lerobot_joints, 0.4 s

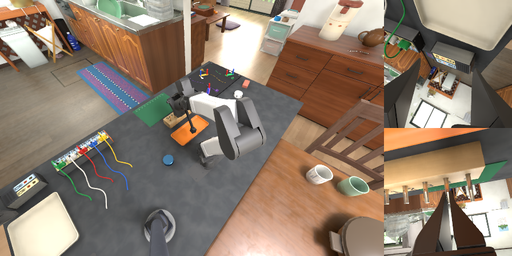R joints -16 -29 149 13 76 -13, 338 -347 68, 75 4 -66, -6 100 0, 5. L joints -28 -20 131 42 55 -20, 316 340 106, 60 -33 -73, 12 94 -32, 75. Camera -105 -51 638, 45 -41 -79, -68 -73 0
{"right_j1.pos": -16.0, "right_j2.pos": -29.0, "right_j3.pos": 149.2, "right_j4.pos": 13.2, "right_j5.pos": 75.9, "right_j6.pos": -13.2, "right_grip.pos": 7, "left_j1.pos": -27.9, "left_j2.pos": -20.1, "left_j3.pos": 130.8, "left_j4.pos": 41.9, "left_j5.pos": 55.3, "left_j6.pos": -19.5, "left_grip.pos": 100}

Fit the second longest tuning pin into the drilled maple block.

{"right_j1.pos": -15.9, "right_j2.pos": -28.9, "right_j3.pos": 149.7, "right_j4.pos": 12.4, "right_j5.pos": 75.9, "right_j6.pos": -13.2, "right_grip.pos": 5, "left_j1.pos": -27.9, "left_j2.pos": -20.1, "left_j3.pos": 130.8, "left_j4.pos": 41.9, "left_j5.pos": 55.3, "left_j6.pos": -19.5, "left_grip.pos": 100}
